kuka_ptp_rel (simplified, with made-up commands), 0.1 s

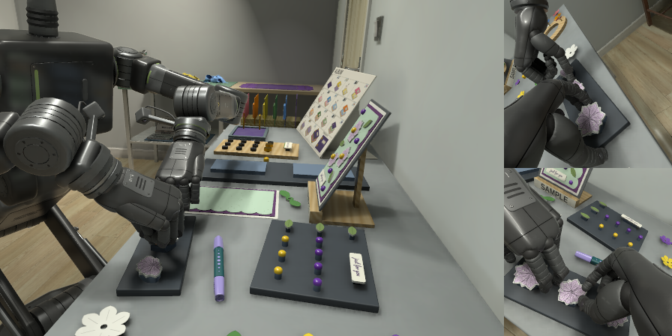R joints 79 46 -63 86 93 -63 3, 578 -161 41, -20 28 -94, 80 60 0, 0, tips 14 36 123, 16 57 124, 7 43 71, -10 41 64, -21 39 57. L joints 83 18 -74 91 71 -60 5, 523 -76 24, 3 -5 -100, -42 91 -6, 67, tips 15 -6 125, 24 -88 126, 6 -87 125, -10 -40 66, -22 -39 59. Torso joints 180. Base. Camera 956 -508 325, -50 80 -32, 84 54 3

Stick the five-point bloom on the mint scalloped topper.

R: PTP_REL {A1 -0.20, A2 0.38, A3 0.28, A4 0.43, A5 -0.05, A6 0.54, A7 0.07}
R: SET_thumb({thumb_x 0.0, thumb_y -0.9, thumb_z 0.0})
R: SET_index({index_x -0.3, index_y 1.2, index_z 0.5})
L: GRIP(70.0)
